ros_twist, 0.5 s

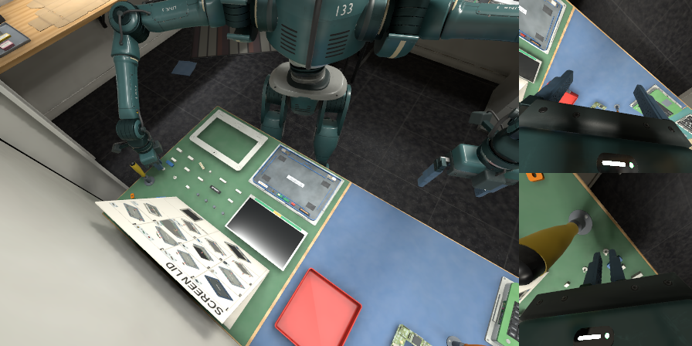R 408 -485 37, 1 0 -100, -81 -59 0, 14. L 436 368 292, 0 0 -100, 0 100 0, 110. Base. Camera 755 20 802, -45 -15 -88, -23 97 -4

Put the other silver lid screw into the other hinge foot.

right_twist: {linear: {x: 0.000, y: 0.001, z: -0.023}, angular: {x: 0.00, y: 0.00, z: 0.00}}
right_gripper: {position: 0.014}
left_twist: {linear: {x: 0.000, y: 0.000, z: 0.000}, angular: {x: 0.00, y: 0.00, z: 0.00}}
left_gripper: {position: 0.110}
cmd_vel: {linear: {x: 0.000, y: 0.000}, angular: {z: 0.000}}
